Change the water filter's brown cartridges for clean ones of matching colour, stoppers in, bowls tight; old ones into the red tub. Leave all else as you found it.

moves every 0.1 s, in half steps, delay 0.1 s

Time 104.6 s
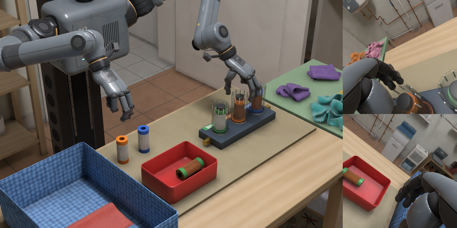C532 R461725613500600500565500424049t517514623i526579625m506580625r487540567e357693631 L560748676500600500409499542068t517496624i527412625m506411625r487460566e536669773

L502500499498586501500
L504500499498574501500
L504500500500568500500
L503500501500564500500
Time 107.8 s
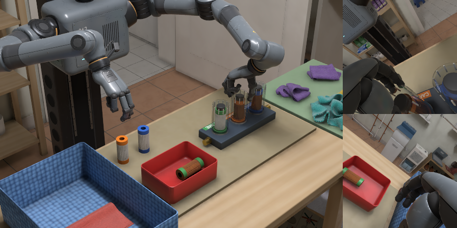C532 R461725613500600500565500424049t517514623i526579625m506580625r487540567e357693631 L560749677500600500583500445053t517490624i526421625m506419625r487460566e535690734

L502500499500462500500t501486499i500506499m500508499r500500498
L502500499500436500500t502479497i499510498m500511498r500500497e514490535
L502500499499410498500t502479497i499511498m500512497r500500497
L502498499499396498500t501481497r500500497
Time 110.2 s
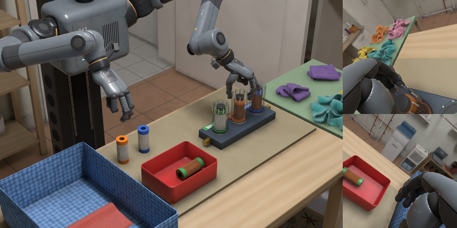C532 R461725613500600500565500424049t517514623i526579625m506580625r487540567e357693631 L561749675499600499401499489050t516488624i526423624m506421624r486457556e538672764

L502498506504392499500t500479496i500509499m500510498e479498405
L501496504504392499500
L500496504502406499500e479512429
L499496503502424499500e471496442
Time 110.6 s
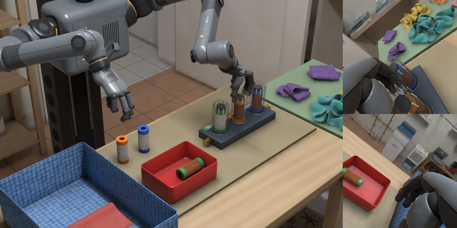C532 R462725613500600500565500424049t517514623i526579625m506580625r487540567e357693631 L561748676500600499440499420050t515488623i526423625m506421624r486457556e534673744

L499494503502450499500e475490458
L499494503500480500500t503479497
hold
hold
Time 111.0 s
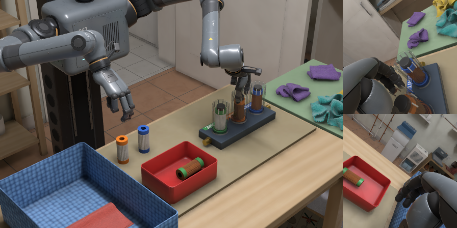C532 R462725613500600500565500424049t517514623i526579625m506580625r487540567e357693631 L561748676500600500466500406050t515488623i526423625m506421624r486457556e530672735

L498494501500500500500t502485498i500506499m500507498
L500492500t500496500i500502500m500502500
Lt499501500i500499500m500499500
L498490501499504498500t500501500i500499500m500499500
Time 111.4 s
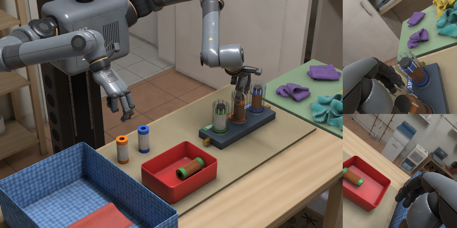C532 R462725613500600500565500424049t517514623i526579625m506580625r487540567e357693631 L561748676500600500466500406052t515489623i526422625m506420625r486457556e530672735

L498492501500522500500t500501500i500498500m500498500
L498498501500544500500t500502500i500498500m500498500
L501502502498570501500t500506500i501492500m500494500r500501502e509476546
L501502502498590501500t501507500i501491500m500493500r500502506
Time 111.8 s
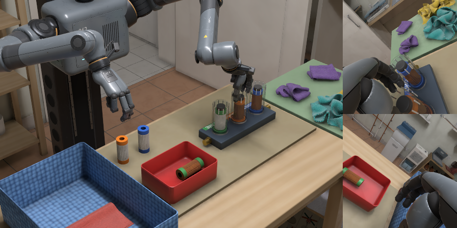C532 R461725613500600500565500424049t517514623i526579625m506580625r487540567e357693631 L561747676500600500451500413056t515491623i527420625m506418625r486457556e531670738

L498500501500600500500t501503500m500495500r500503507
L496500501500600500500t501500500i500498500r500502506e516488582
L498500501500600500500r500501504
L498500501498600501500
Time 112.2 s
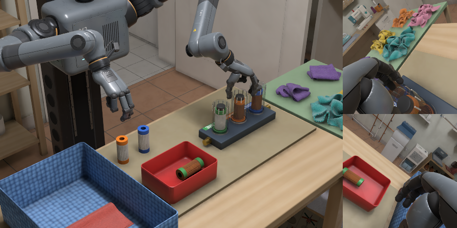C532 R461725613500600500565500424049t517514623i526579625m506580625r487540567e357693631 L561747676500600500403500477068t516496623i527412625m506412625r487460564e534666753

L500502500498600501500r500500502e511512594
L501502502498600501500
L501500502498600501500
L501500502499598503500
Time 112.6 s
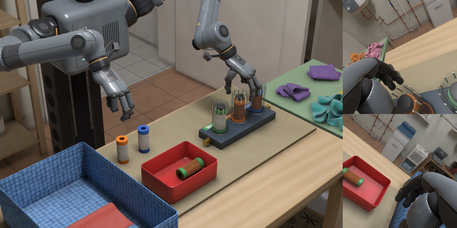C532 R461725613500600500565500424049t517514623i526579625m506580625r487540567e357693631 L561747676500600501414499551068t516496623i527412625m506412625r487460567e536669773

L502500499498588501500
L504500499498576501500
L503500501500572500500
L503500501500568500500
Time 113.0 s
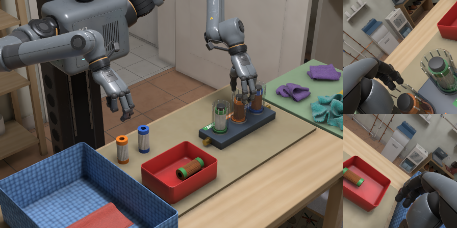C532 R461725613500600500565500424049t517514623i526579625m506580625r487540567e357693631 L561748676499600501462499592068t516496623i527412625m506412625r487460567e536672783

L503500501500566500500e512526493
L502500499500570500500e519544488
L503502501500578500500e523554476
L500500500500586500500
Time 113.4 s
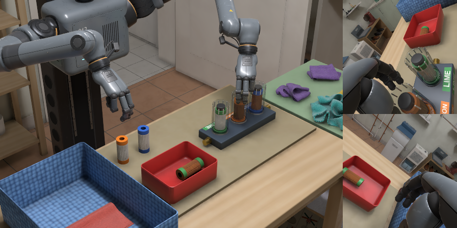C532 R461725613500600500565500424049t517514623i526579625m506580625r487540567e357693631 L561748676500600501506499600068t516496623i527412625m506412625r487460567e538677782

L498502501501594502500
L497500499501598502500
L497502499502602499500
L500502500502602499500
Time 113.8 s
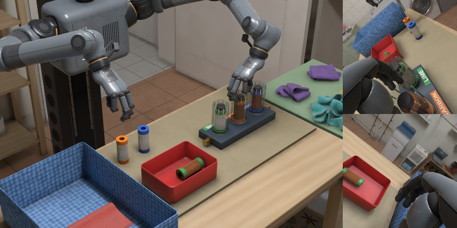C532 R461725613500600500565500424049t517514623i526579625m506580625r487540567e357693631 L561747676500600500575500566068t516496623i527412625m506412625r487460567e542686769

L500502500502602499500e490524395
L501502502502602499500
L498500501501602497500e475508400
L498502501503600497500
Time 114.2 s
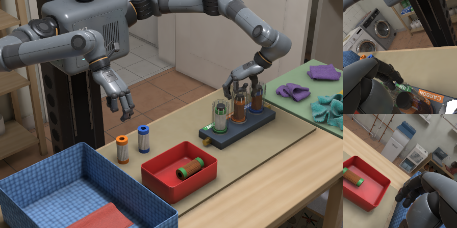C532 R462725613500600500565500424049t517514623i526579625m506580625r487540567e357693631 L561748676500600499600500505068t516496623i527412625m506412625r487460567e541692748

L500498500503586497500e470494434
L501500502503568497500e474476450
L503498501503540497500
hold
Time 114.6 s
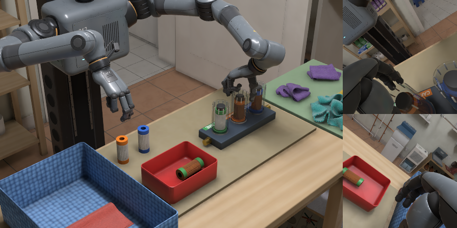C532 R461725613500600500565500424049t517514623i526579625m506580625r487540567e357693631 L560748676500600499581500441068t516496623i527412625m506412625r487460567e535691734

hold
hold
hold
hold
L499500503500498500500t500495500i500504500m500505500
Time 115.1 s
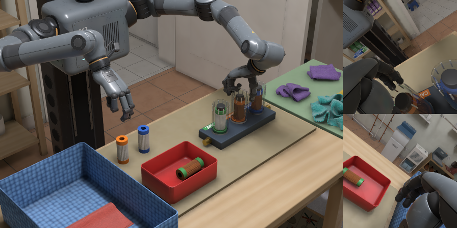C532 R462725613500600500565500424049t517514623i526579625m506580625r487540567e357693631 L561748676500600500579500439068t516496623i527412625m506412625r487460567e534690732

L497500503500496500500
L497502503500494500500t500495500i500504500m500505500
L497502503500494500500t500495500i500505500m500505500
L498500501500494500500m500505500
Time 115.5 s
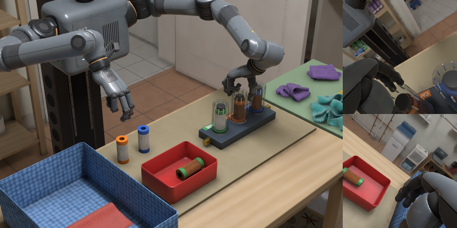C532 R461725613500600500565500424049t517514623i526579625m506580625r487540567e357693631 L560748677500600500581500441060t517492623i527415625m506416625r487460567e535690733

L500500500500496500500t500501500i500505500m500505500
L500500500500496500500i500505500m500501500
L500498500500492500500i500505500
L500500500500474500500t501494500i500502500m500503499
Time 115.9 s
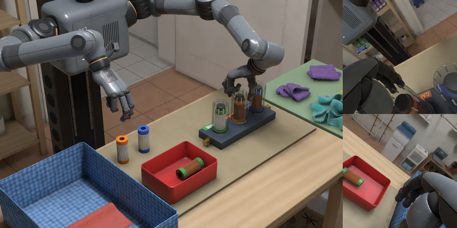C532 R461725613500600500565500424049t517514623i526579625m506580625r487540567e357693631 L560748677500600500583500444054t516491623i526421625m506420625r487460567e535690734

L500500500500452500500t501486499i500505499m500507498r500500498e510492526
L500498500500424500500t502478498i499509499m500510498r500500497
L502498499500404500500t502478497i499510498m500511497r500500497e522482575
L502498499498394501500t501478497i499512498m500512497r500500497
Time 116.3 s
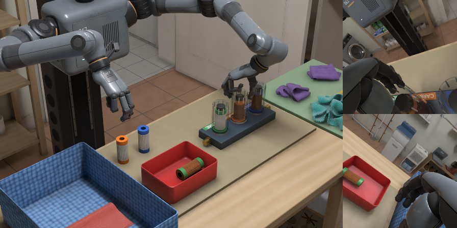C532 R461725613500600500565500424049t517514623i526579625m506580625r487540567e357693631 L560748677501600501597499477051t517488624i526421625m506420624r487460565e538689740

L502498499498392501500t501479497i499513498r500500497e518470602
L502498499498392501500r500500497
L502498499499392498500r500500497
L504498499499394498500e488460592
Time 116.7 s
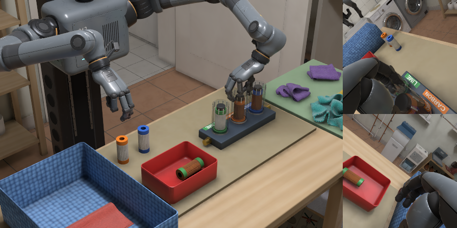C532 R461725613500600500565500424049t517514623i526579625m506580625r487540567e357693631 L560748677500600501589499545050t516487624i526421625m506420624r487460562e541683761

L504498500497398499500r500499497
L504498500497410499500
L504498500497424499500e480464538
L504498500499432498500r500499499
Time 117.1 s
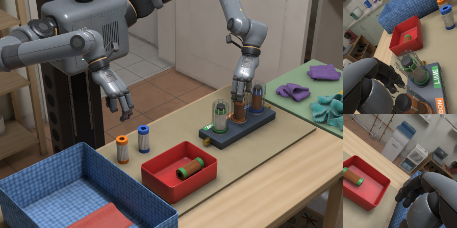C532 R461725613500600500565500424049t517514623i526579625m506580625r487540567e357693631 L560748676500600501531499595050t517487624i526421625m506420624r487459558e538675778

L504498500499436498500
L503498501500438500500e493490516
L503498501500438500500e502510516
L503498501499434498500e508524510
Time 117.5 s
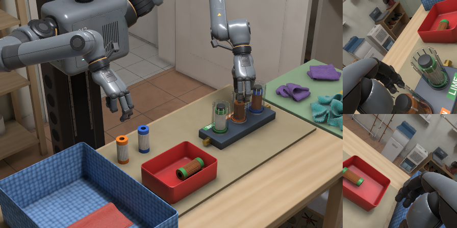C532 R461725613500600500565500424049t517514623i526579625m506580625r487540567e357693631 L560748676499600501475499597050t517488624i526421625m506421624r487458557e535670782

L503498501499422498500e510524498
L503498501499410498500
L503498501501402497500
L503498501502396499500
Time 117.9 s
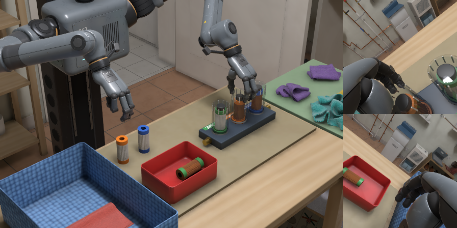C532 R461725613500600500565500424049t517514623i526579625m506580625r487540567e357693631 L560748676499600500426499567050t517488624i526421625m506421624r487458557e537674780

L503498503500392500500e500484410
L503498503500392500500
L501498502502394499500e487492400
L501498502502394499500e479492401
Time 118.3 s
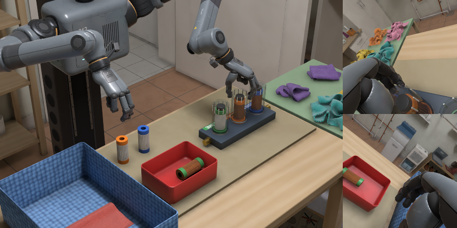C532 R461725613500600500565500424049t517514623i526579625m506580625r487540567e357693631 L560748676499600499400499503050t517488624i526422625m506421624r487458557e538671762

L501496502502394499500
L501494502502396499500e479512416
L500494500502410499500
L498494501502428499500e477502447
